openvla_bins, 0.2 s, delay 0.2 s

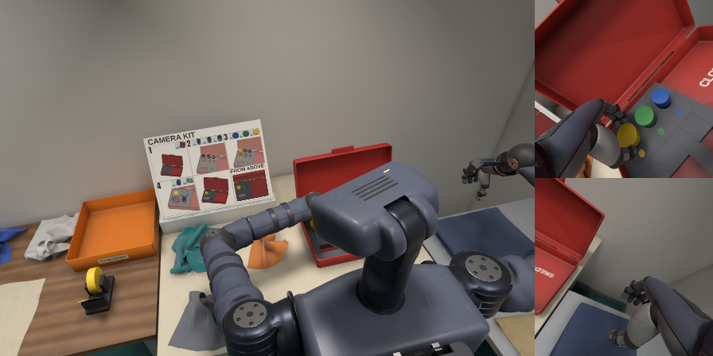R 638 31 1064, 7 76 64, -3 -64 76, 60, tips 15 10 124, 21 84 125, 4 84 125, -13 85 122, -27 86 109. L 176 159 1226, 7 76 64, -5 65 -76, 37, tips 16 -20 124, 24 -72 125, 5 -72 125, -10 -43 56, -22 -42 51. Base. Camera 977, -7 -76 -64

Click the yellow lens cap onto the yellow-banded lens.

128 128 128 128 128 128 159 128 128 128 128 128 128 128 128 128 128 128 128 128 128 128 128 128 128 128 128 128 99 128 143 130 129 120 130 127 121 130 128 128 128 128 128 128 128 128 128
